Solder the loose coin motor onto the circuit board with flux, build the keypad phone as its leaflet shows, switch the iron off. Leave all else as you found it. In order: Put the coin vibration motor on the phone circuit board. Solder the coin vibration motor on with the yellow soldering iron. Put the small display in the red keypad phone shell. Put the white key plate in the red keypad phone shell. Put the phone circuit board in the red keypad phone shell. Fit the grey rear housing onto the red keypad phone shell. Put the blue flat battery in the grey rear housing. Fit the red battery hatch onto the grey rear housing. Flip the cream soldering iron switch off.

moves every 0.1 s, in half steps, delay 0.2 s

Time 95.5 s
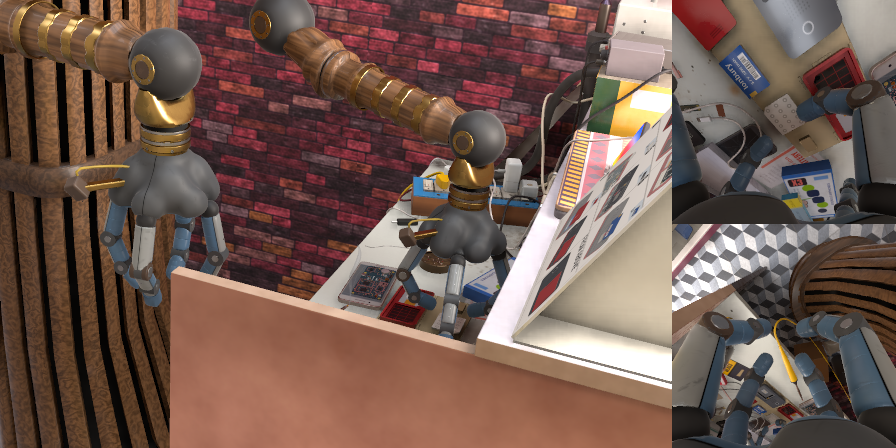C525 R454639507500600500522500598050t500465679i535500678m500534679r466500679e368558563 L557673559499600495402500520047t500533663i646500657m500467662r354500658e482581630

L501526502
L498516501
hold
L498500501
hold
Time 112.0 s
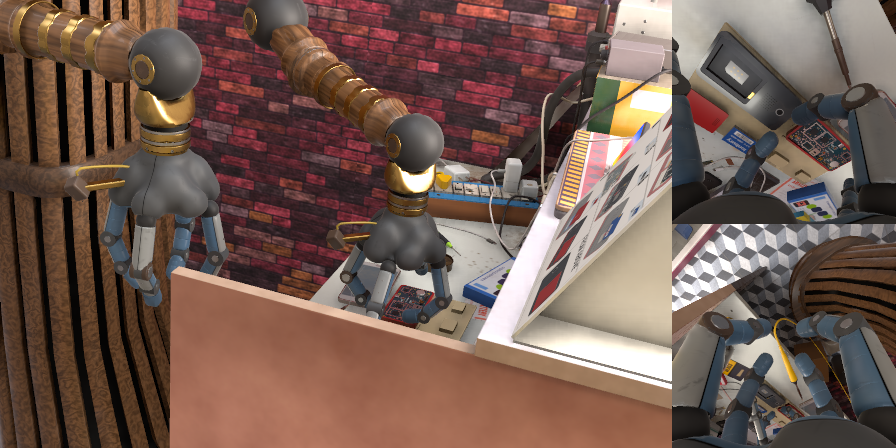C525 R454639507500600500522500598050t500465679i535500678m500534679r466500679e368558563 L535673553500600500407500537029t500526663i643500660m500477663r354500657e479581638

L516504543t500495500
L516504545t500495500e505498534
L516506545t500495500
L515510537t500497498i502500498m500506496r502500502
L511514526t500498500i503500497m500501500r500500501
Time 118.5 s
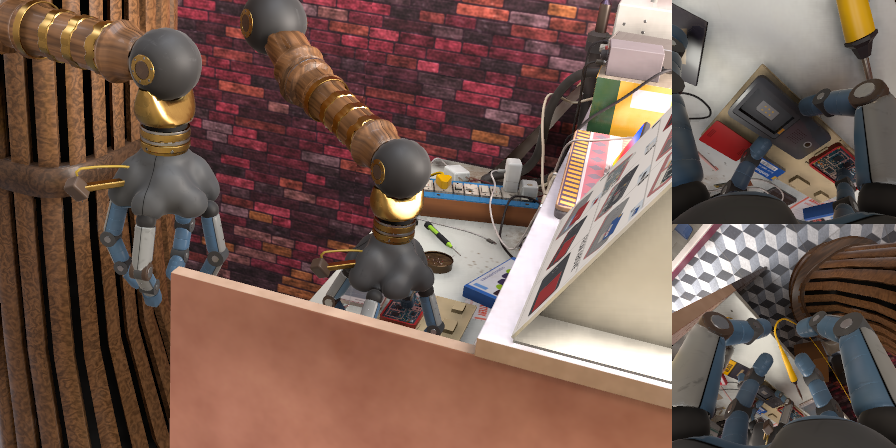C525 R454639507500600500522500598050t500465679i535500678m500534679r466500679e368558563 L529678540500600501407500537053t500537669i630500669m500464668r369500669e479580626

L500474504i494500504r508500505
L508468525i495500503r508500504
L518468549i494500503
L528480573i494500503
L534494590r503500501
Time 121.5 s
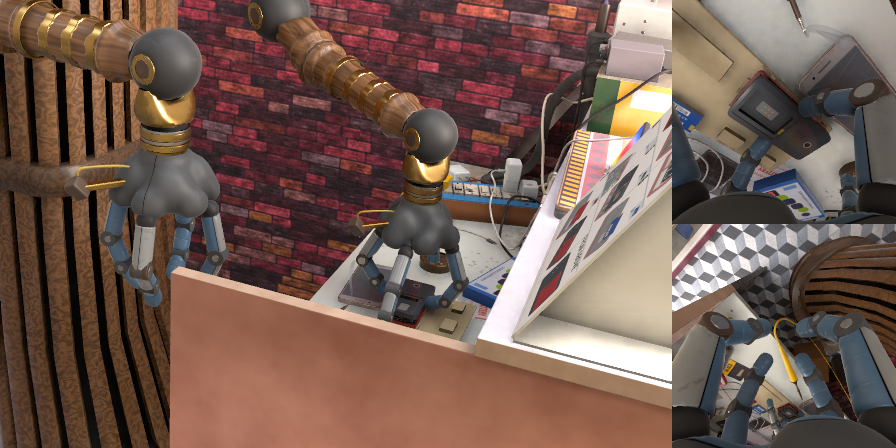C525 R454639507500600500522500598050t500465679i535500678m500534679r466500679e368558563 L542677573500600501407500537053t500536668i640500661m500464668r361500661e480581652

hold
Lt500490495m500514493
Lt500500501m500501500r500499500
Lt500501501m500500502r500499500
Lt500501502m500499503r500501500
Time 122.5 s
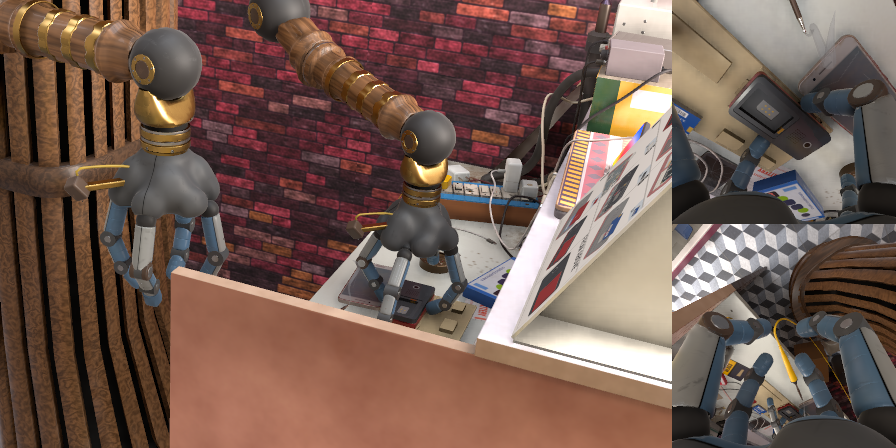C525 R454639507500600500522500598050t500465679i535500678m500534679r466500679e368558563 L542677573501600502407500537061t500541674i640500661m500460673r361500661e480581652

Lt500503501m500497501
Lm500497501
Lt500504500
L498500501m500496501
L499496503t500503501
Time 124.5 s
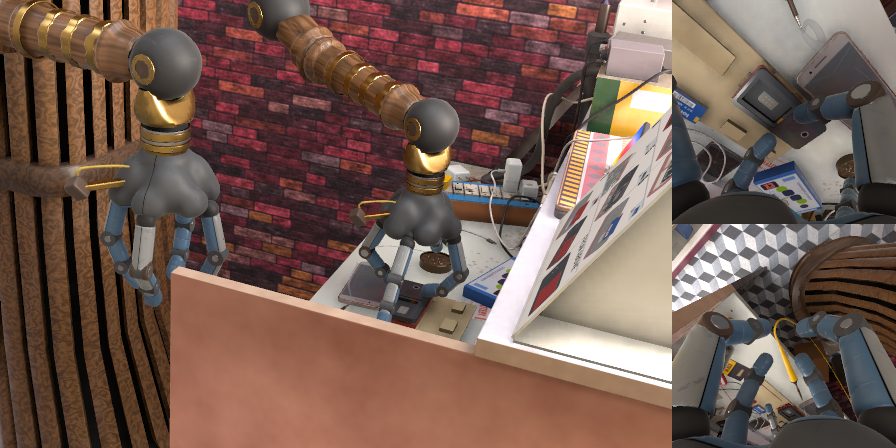C525 R454639507500600500522500598050t500465679i535500678m500534679r466500679e368558563 L543673574501600501407500537035t500528663i646500657m500474663r354500658e480580653

L500504504t500494500m500504500
L500504504498500501500t500495500
L502504504t500498499i499500501m500504498
L502504504t500493495i495500504m500512493r503500503
L499506503t500498498i500500501m500503498r501500500
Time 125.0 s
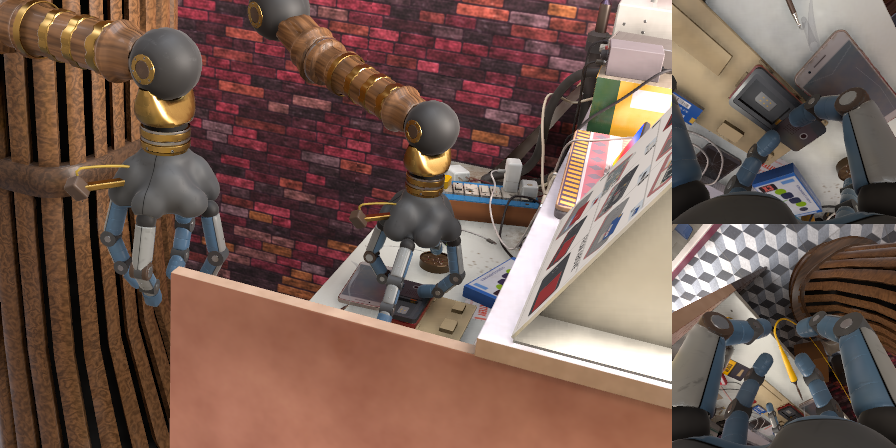C525 R454639507500600500522500598050t500465679i535500678m500534679r466500679e368558563 L543674575500600500407500537022t500521663i646500657m500480663r354500658e480580654

L499508503t500495497i495500504m500506496r503500503
L498512501t500502503i503500498m500494504r498500498
L500512500m500494504
L500512500t500503503
L498516501t500503503r496500497
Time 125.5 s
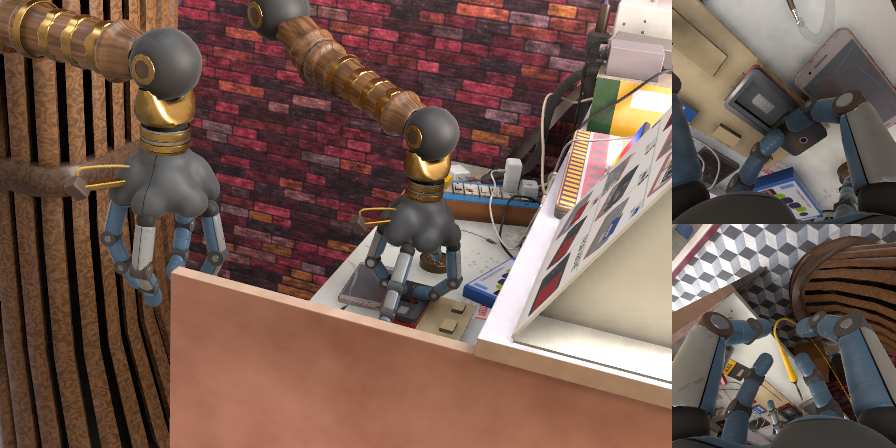C525 R454639507500600500522500598050t500465679i535500678m500534679r466500679e368558563 L543677575500600500407500537013t500517660i644500659m500485660r356500659e480580653

L499518503m500495504
L499518503t500504505m500495505r498500498
Lt500502503i499500501m500499502r501500500
Lt500499500i496500504m500505498r507500506
Lt500495498i492500507m500510495r508500506
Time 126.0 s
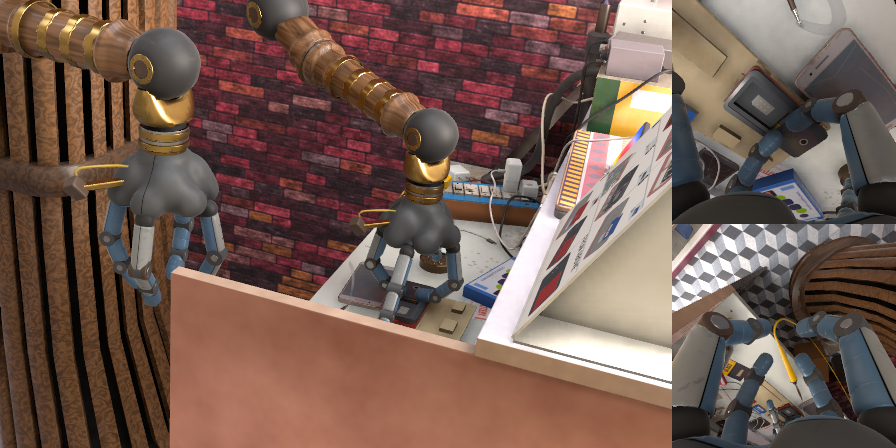C525 R454639507500600500522500598050t500465679i535500678m500534679r466500679e368558563 L543677575500600500407500537014t500517659i646500657m500483659r354500657e480580653

L501506502t500497499i494500505m500507496r505500504
L501482502t500505503i499500501m500496502r499500499
L504462488t500514506i505500496m500484507r494500495
L507456469t500514505i505500496m500481507r493500495
L515468442i505500496r495500496
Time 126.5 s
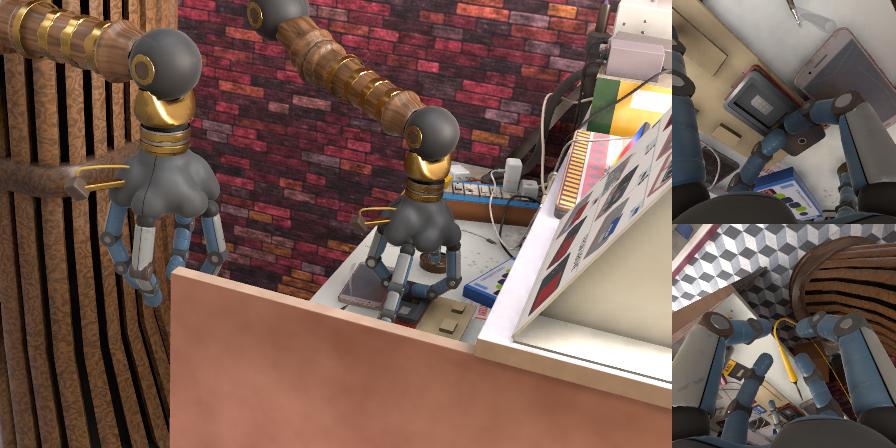C525 R454639507500600500522500598050t500465679i535500678m500534679r466500679e368558563 L543675575500600500407500537010t500517659i639500664m500488657r360500662e479581653

L523484413i504500496
L527496396m500498501
L528498394i503500497
L523504408i505500496
L515514437e505486418
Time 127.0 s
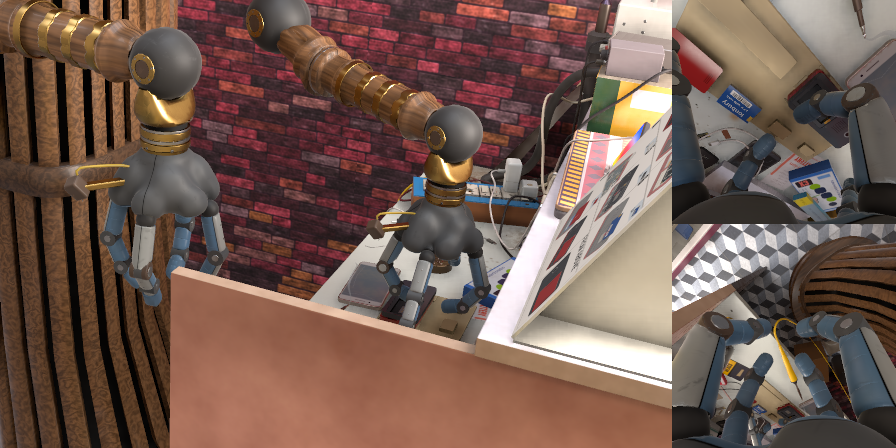C525 R454639507500600500522500598050t500465679i535500678m500534679r466500679e368558563 L549670554500600500407500537038t500528663i642500661m500471663r354500657e481581634

L508516467i503500497e502490452
L499508487
hold
hold
hold
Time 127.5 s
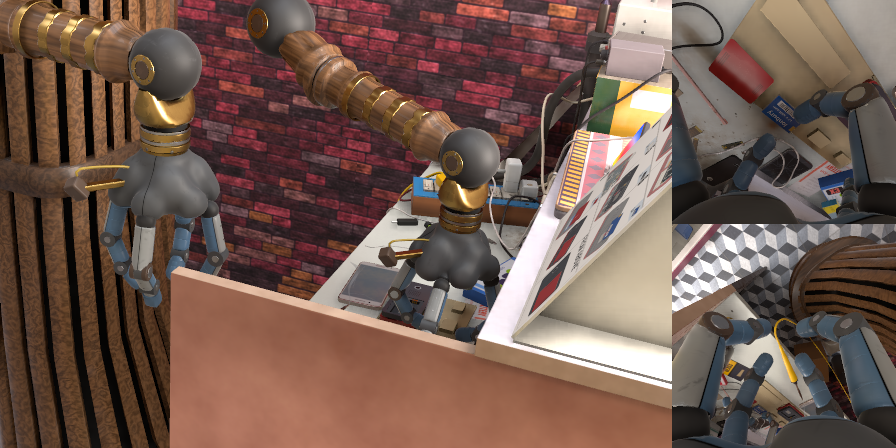C525 R454639507500600500521500598050t500465679i535500678m500534679r466500679e368558563 L552673542500600501407500537038t500529663i646500657m500471663r354500657e482578615

L492500533t500495500m500505500
L484500567
L479500582t500495500m500505500
L479500582t500495500m500505500
L479502580t500498499i499500501m500504498r500500501
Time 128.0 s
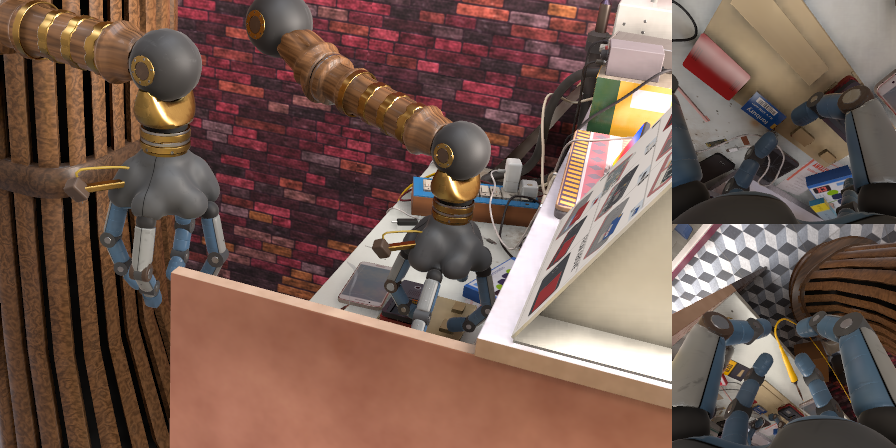C525 R454639507500600500522500598050t500465679i535500678m500534679r466500679e368558563 L550673550501600500407500537030t500524663i646500657m500475663r354500657e481580623

L480502577t500492495i495500505m500514491r505500504
L480500577t500498499i499500501m500504498r501500501
L482500572t500493496i496500504m500511494r503500502
L488500546t500503503i502500498m500495505r495500495
Lt500503503r495500496
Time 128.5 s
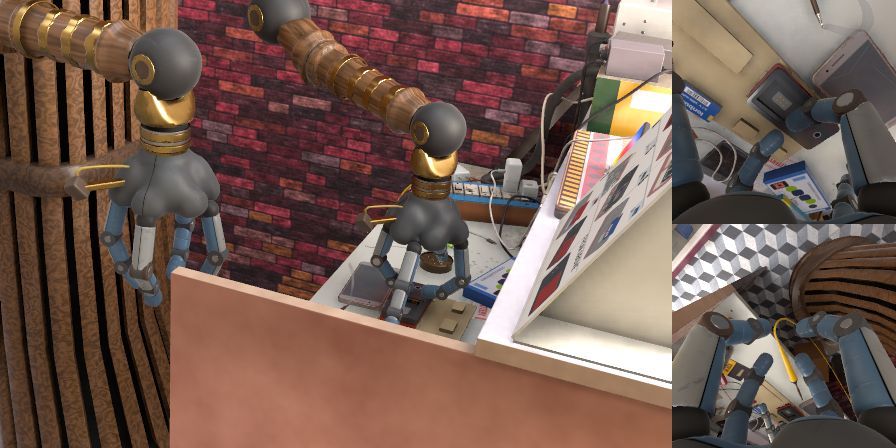C525 R454639507500600500522500598050t500465679i535500678m500534679r466500679e368558563 L545673572501600500407501537013t500517660i644500660m500485659r359500662e480581648

Lr495500496
Lr495500496
Lr496500496
Lm500499500
L499504503r497500497
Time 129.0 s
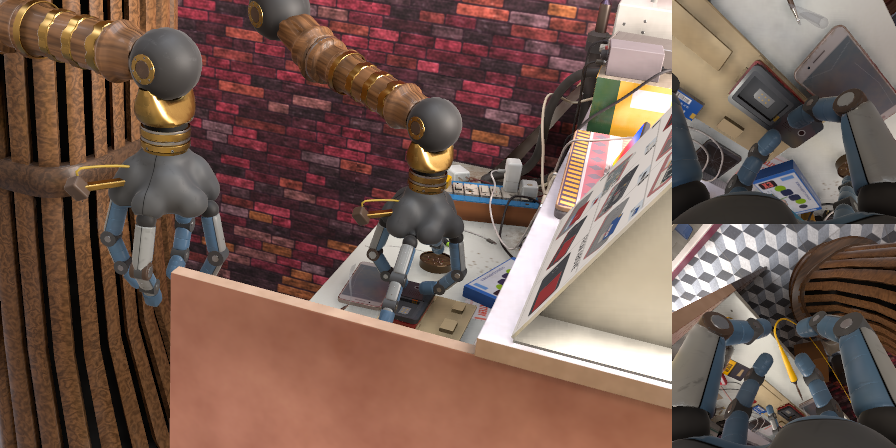C525 R454639507500600500522500598050t500465679i535500678m500534679r466500679e368558563 L544673575500600500407500537019t500520663i646500658m500481663r356500660e480580654

L499514503r496500496
L498518501r497500497
L500514500r495500496
L500508500
L497502499r497500497
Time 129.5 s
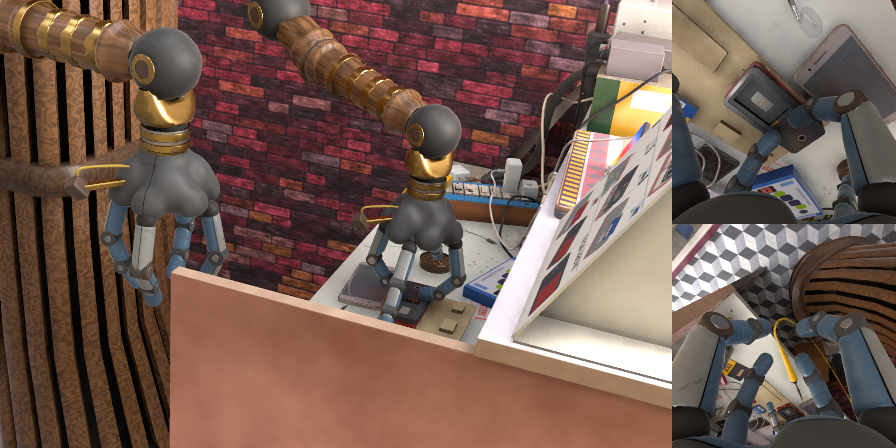C525 R454639507500600500522500598050t500465679i535500678m500534679r466500679e368558563 L544676575500600500407500537020t500520663i646500658m500480663r358500661e480580653

L496502500
L496502500
L496502500m501499501
L496502500t500501501
L495502498
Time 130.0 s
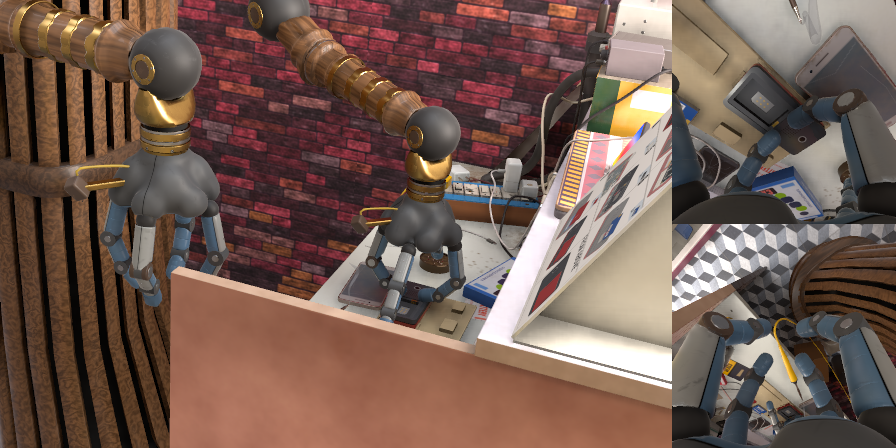C525 R454639507500600500522500598050t500465679i535500678m500534679r466500679e368558563 L544676575500600500407500537019t500519662i646500658m500481662r354500657e480580653

Lt500501502m500499502
hold
hold
Lt500502502
Lm501499502
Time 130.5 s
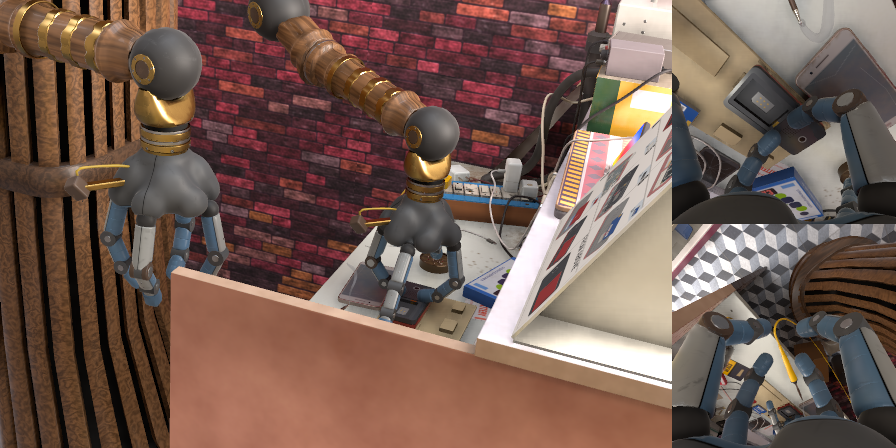C525 R454639507500600500522500598050t500465679i535500678m500534679r466500679e368558563 L543676575500600500407500537019t500519663i646500658m500481663r354500657e480580653

hold
L496504500500498500500
L496504500500496500500
hold
L496506502501498502500m501498501
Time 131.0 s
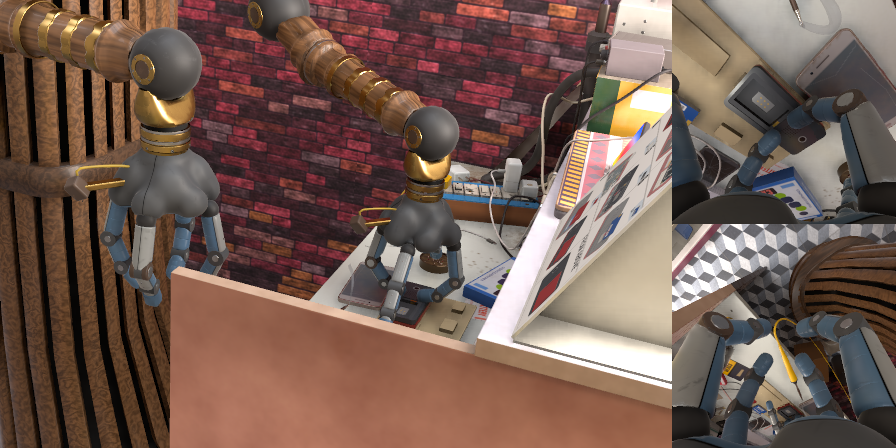C525 R454639507500600500522500598050t500465679i535500678m500534679r466500679e368558563 L543676575501600500407500536019t500519663i646500658m500481663r354500657e480580653

L496510502
L498514501500498500500t500503502
L498516501m501498502
L496520502
L496522502t500502502m501499502
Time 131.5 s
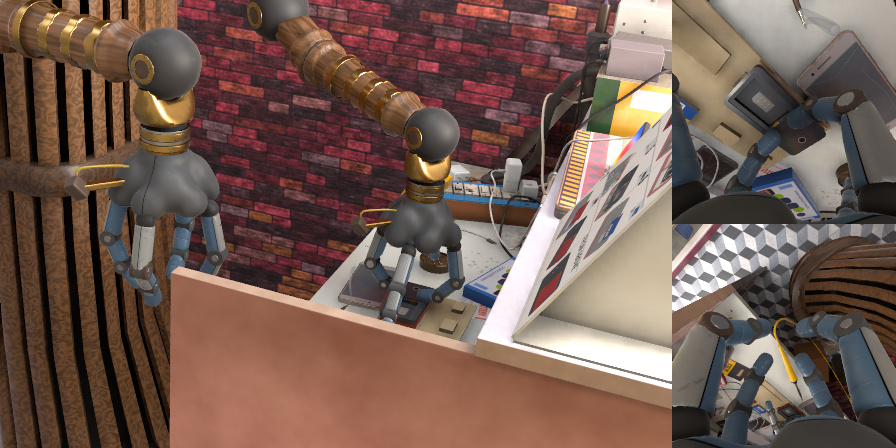C525 R454639507500600500522500598050t500465679i535500678m500534679r466500679e368558563 L543676575500600500406500534019t500519662i646500658m500481662r354500657e480580653

Lt500498499i497500503m500504498r503500503
Lt500494497i492500506m500511494r507500506
Lt500490494m500517489r507500506
Lt500489494i492500506m500517488r508500506
L502496499t500495498i498500502m500509493r504500503
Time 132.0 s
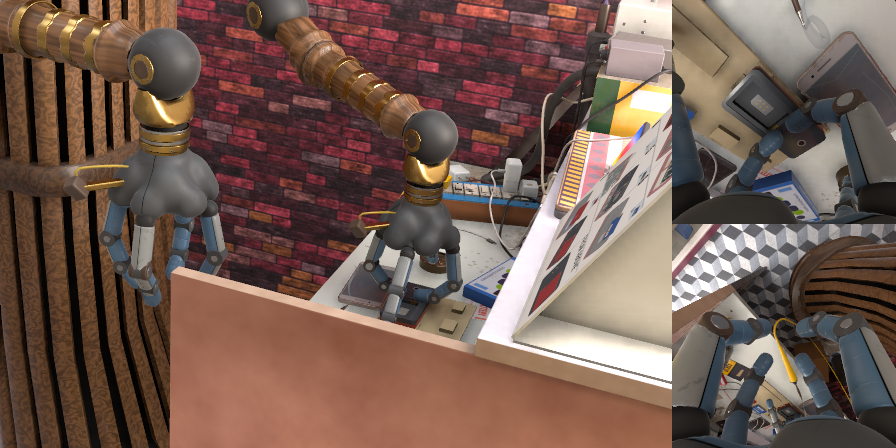C525 R454639507500600500522500598050t500465679i535500678m500534679r466500679e368558563 L543678575500600500406500534008t500515657i640500662m500487656r358500661e479581653

L502474499t500506505i503500498m500495503r498500499e505498511
L502458488t500516508i508500494m500482508r492500494e506498504
L506456472t500518508i509500493m500478510r492500493
L515468442500502500500t500513505
L523486413r497500497
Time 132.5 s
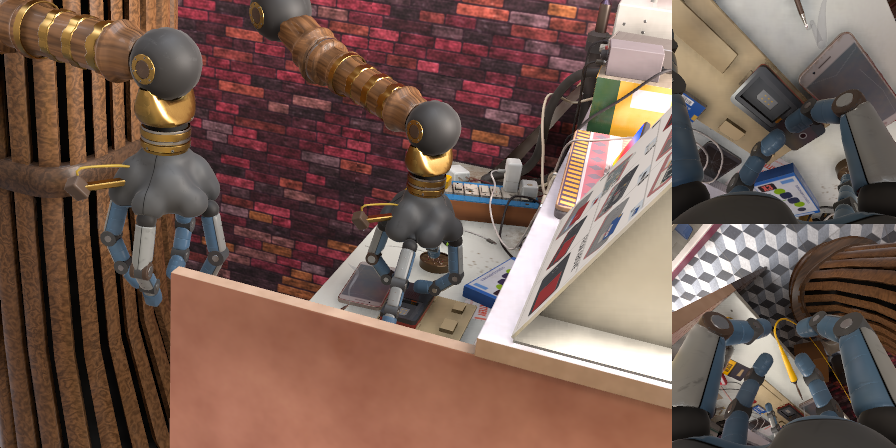C525 R454639507500600500522500598050t500465679i535500678m500534679r466500679e368558563 L544672573500600500406500534016t500520660i642500661m500484658r357500660e480580653

L527496396500504500500r497500497
L528498394r497500497
L525504412502502499500r497500497
L518516439r497500497
L510518466r497500497
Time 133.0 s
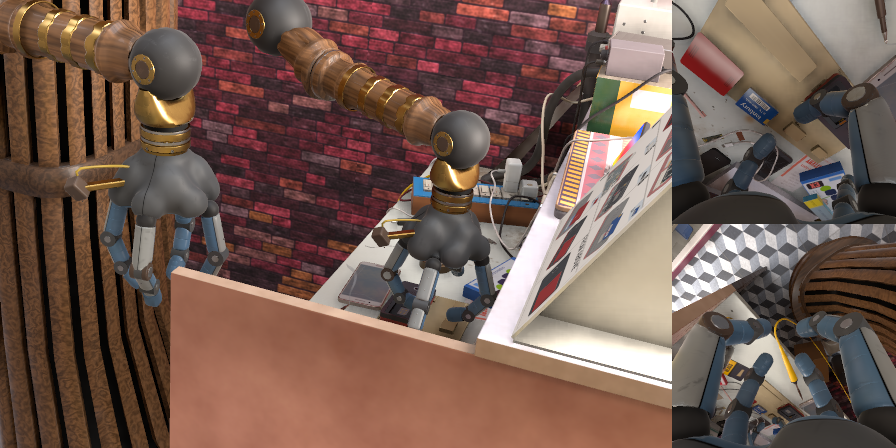C525 R454639507500600500522500598050t500465679i535500678m500534679r466500679e368558563 L550670548499600500407499537038t500529663i645500659m500472663r359500662e481580627

hold
L498500501r497500497
Lr497500497
Lr497500497
L500508500
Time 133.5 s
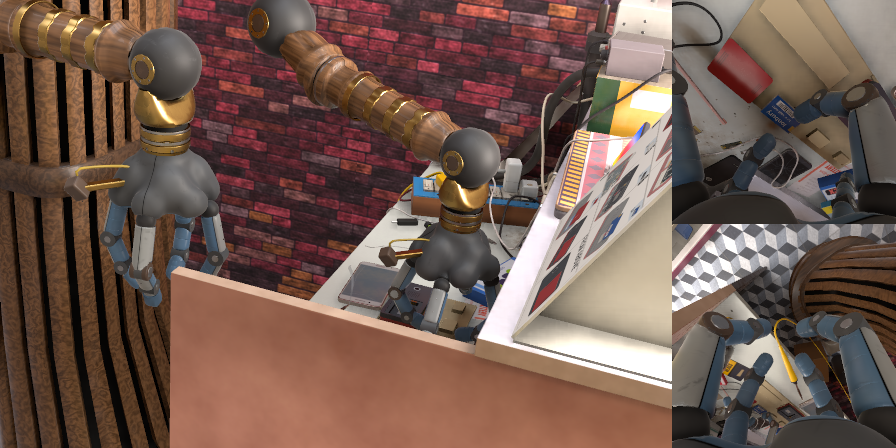C525 R454639507500600500522500598050t500465679i535500678m500534679r466500679e368558563 L552673542500600501407499537038t500529663i645500659m500472663r361500664e483578615

L500524500
L499528503
L499522503
L499512503
hold
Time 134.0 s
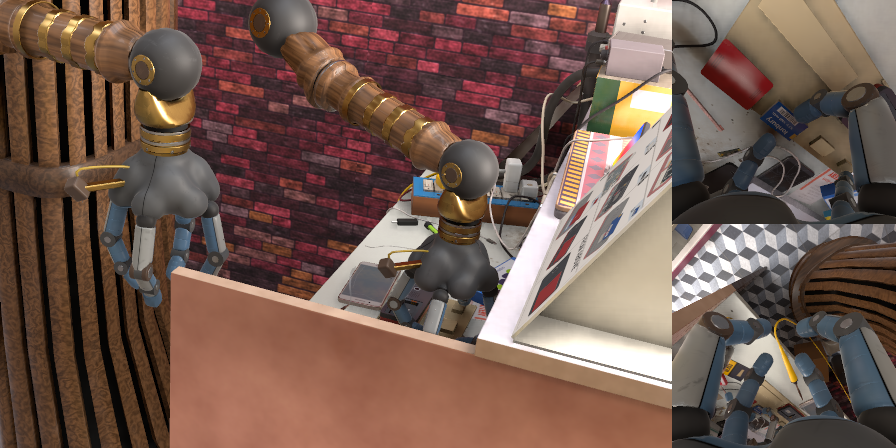C525 R454639507500600500522500598050t500465679i535500678m500534679r466500679e368558563 L552677542499600501407499537038t500529663i645500659m500472663r363500665e483577613

Lr493500494
Lr492500493
Lr492500493
L499500503t500495500m500505500r493500493
Lr495500495
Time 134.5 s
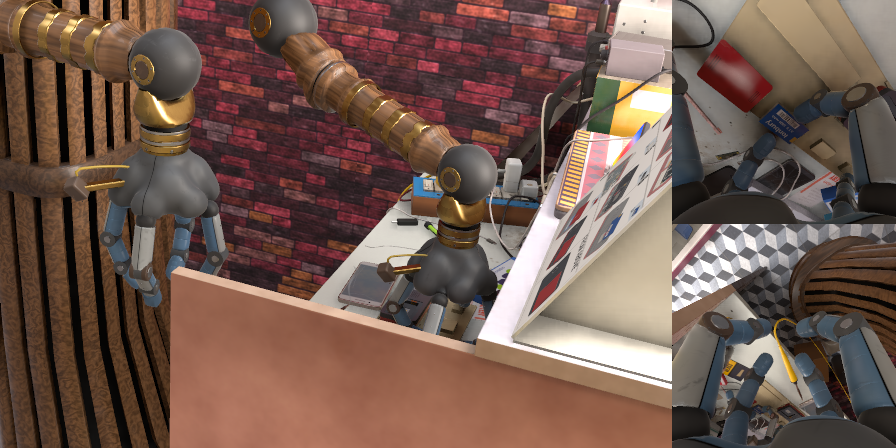C525 R454639507500600500522500598050t500465679i535500678m500534679r466500679e368558563 L552678542500600501407500537038t500529663i645500659m500472663r360500663e483577613

Lt500495500m500505500
Lt500495500m500505500
Lt500497498i500500499m500505497r496500496
Li499500501m500505496r497500498
Li498500501r498500498
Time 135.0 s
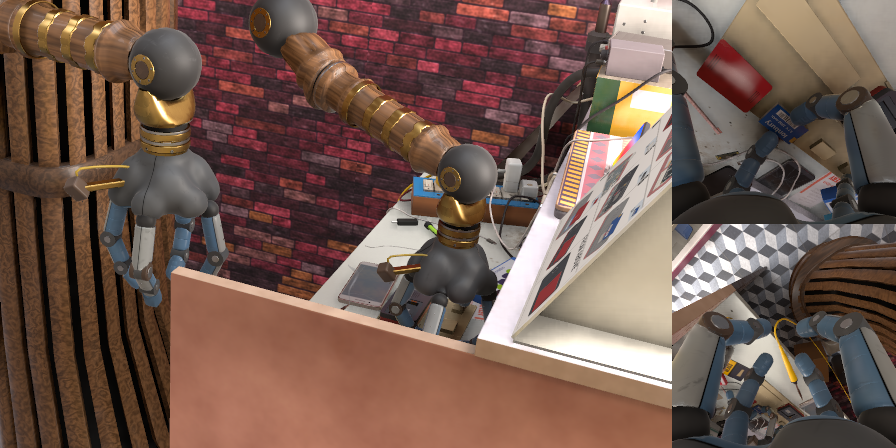C525 R454639507500600500522500598050t500465679i535500678m500534679r466500679e368558563 L552678542500600501407500537028t500523664i645500659m500476664r359500662e483577613

Lt500497497i499500500m500505496r499500499
L499496503i499500501m500506496r501500501
L499488503t500495497i495500504m500507496r505500504
L497474503i493500505m500508496r504500503
L496458506t500494496i496500503m500508495r502500502
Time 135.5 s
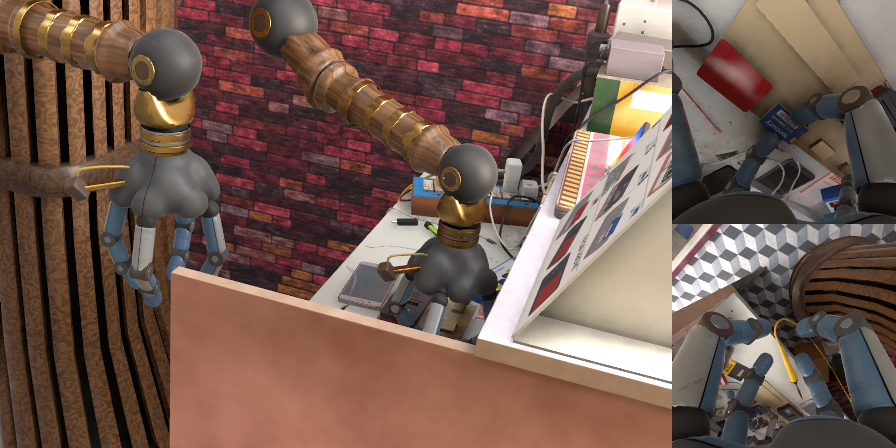C525 R454639507500600500522500598050t500465679i535500678m500534679r466500679e368558563 L552678542500600501407499537027t500524663i642500661m500477662r358500662e483577613

L486458525i496500503m500510494r503500502
L473470554
L463486578t500492496i495500503m500511493
L458494586t500492495m500512492r504500502
L460502581t500491495i497500502m500513492r504500503
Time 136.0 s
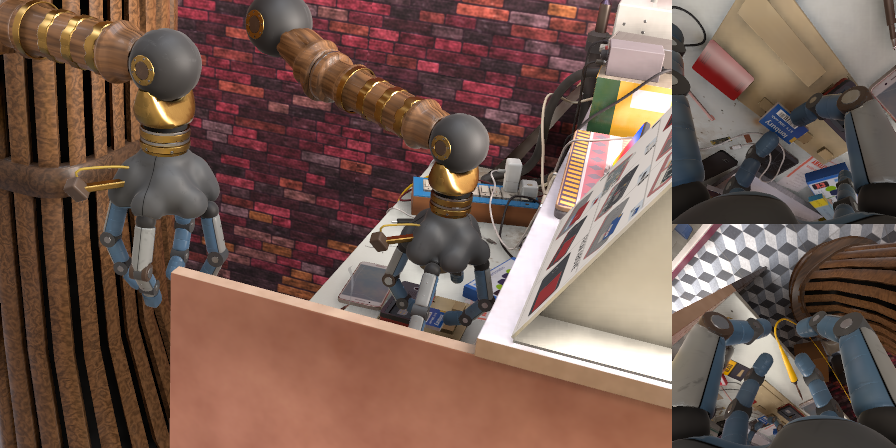C525 R454639507500600500522500598050t500465679i535500678m500534679r466500679e368558563 L548669550500600500407500537027t500524663i634500667m500477663r365500666e481580624

L466510566t500491494i498500502m500514491r505500503
L477512544e504498557
Lt500490493i497500502m500516490r504500502
L497500503500502500500t500489492i499500500m500516489r503500502
hold
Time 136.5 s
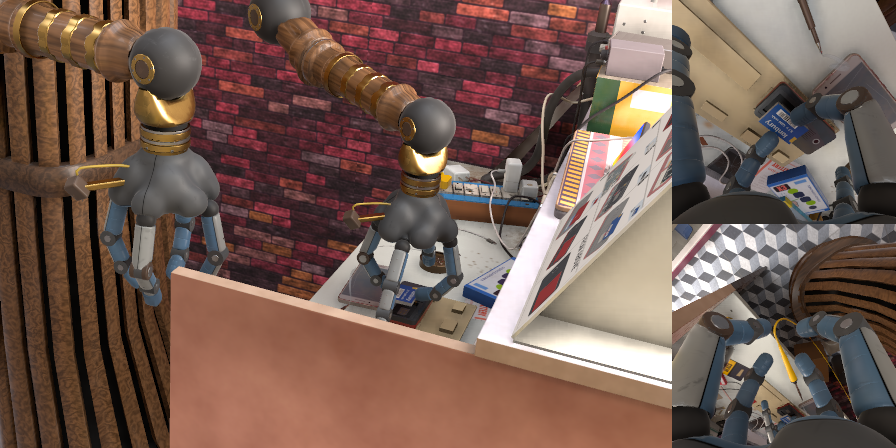C525 R454639507500600500522500598050t500465679i535500678m500534679r466500679e368558563 L540671567500600500407500537027t500523663i630500670m500477663r371500670e480581649

Lt500488492i498500501m500518488r503500502
L499508503t500488491i496500502m500519487r503500502
L501522502i495500503m500519486r503500502
L501526502t500487490i495500502m500520485r503500502
L501520502500502500500
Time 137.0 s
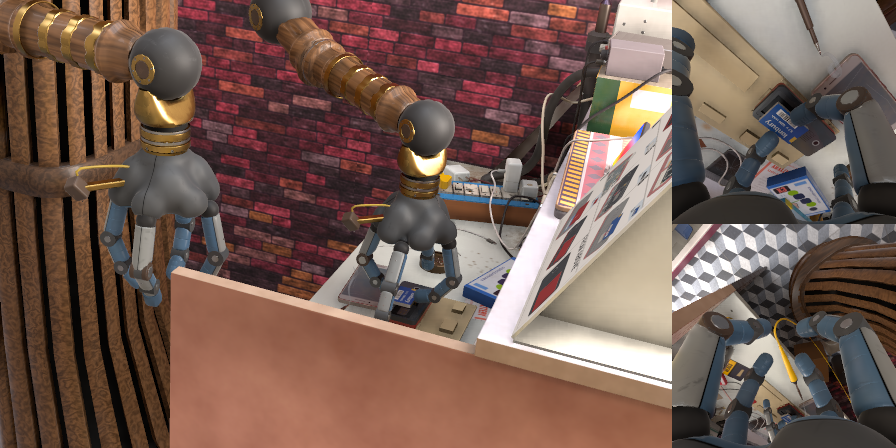C525 R454639507500600500522500598050t500465679i535500678m500534679r466500679e368558563 L540672567500600500407500538027t500523663i626500672m500477663r375500673e481581649

L498510501t500486489i497500502m500521484r502500501
L498502501
Lt500485489i497500502m500523483r502500501
hold
Lt500484488i497500501m500524482r503500501
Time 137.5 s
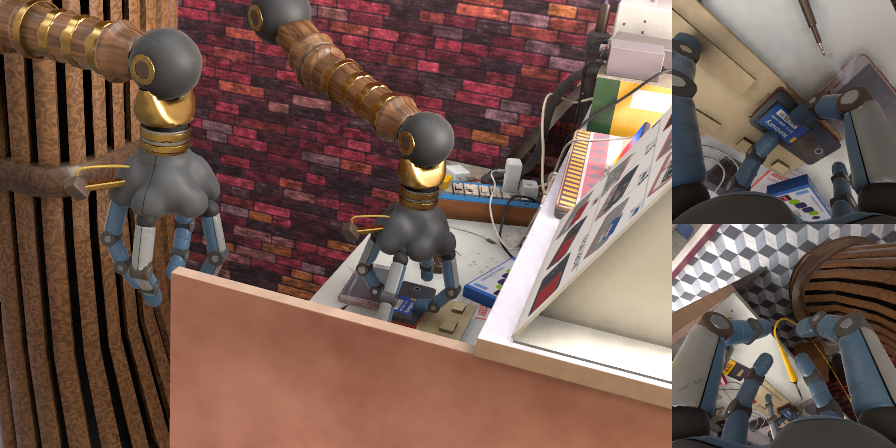C525 R454639507500600500522500598050t500465679i535500678m500534679r466500679e368558563 L540676567500600500408500538027t500523663i621500675m500477663r378500675e480581648

Li497500501
Li497500501r503500501
Lr503500501
L498500501
hold
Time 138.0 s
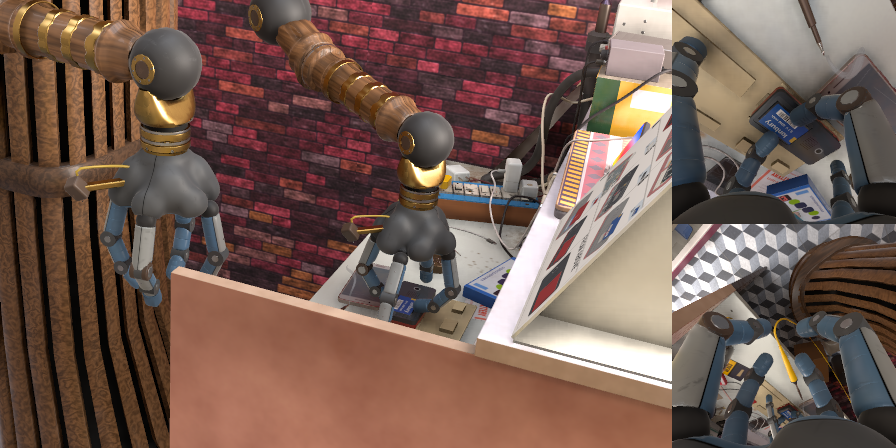C525 R454639507500600500522500598050t500465679i535500678m500534679r466500679e368558563 L540676567500600500408500538027t500523663i617500676m500477663r382500676e480581648

hold
L500500500
hold
hold
Lt500488491m500518487
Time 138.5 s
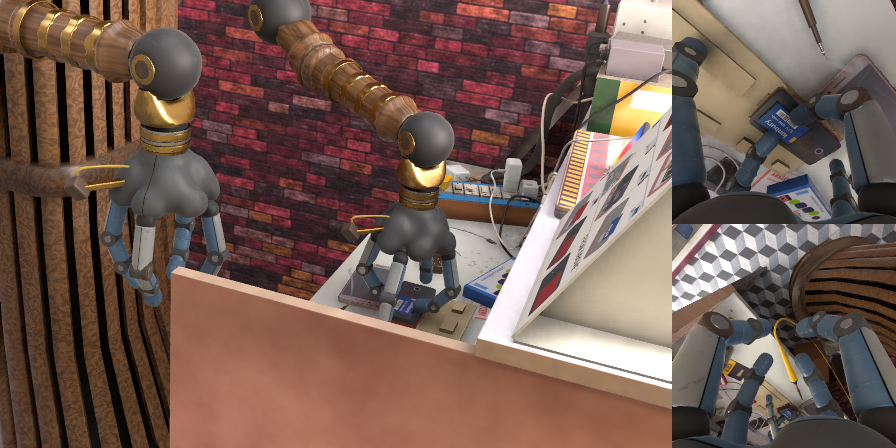C525 R454639507500600500522500598050t500465679i535500678m500534679r466500679e368558563 L540676567500600500408500538027t500523663i617500676m500477663r384500677e480581648

Lt500496497m500507496
Lt500501500m500499500
Lt500502500
Lt500502500m500497500
L498500501t500503500m500497500
